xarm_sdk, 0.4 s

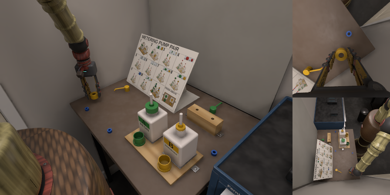R 312 642 53, 0 0 -100, -87 50 0, 41. Base. Camera 193 -232 610, 36 72 -59, 87 -49 -8
arm.set_servo_cartesian([312.3, 642.2, 53.3, -179.9, 0.3, -119.9])
arm.set_gripper_position(263)
base.move(0.0, 0.0, 0.0)

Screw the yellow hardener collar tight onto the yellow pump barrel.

arm.set_servo_cartesian([307.9, 561.8, 110.5, -180.1, -0.3, -107.8])
arm.set_gripper_position(239)
base.move(0.1, 0.0, 0.0)
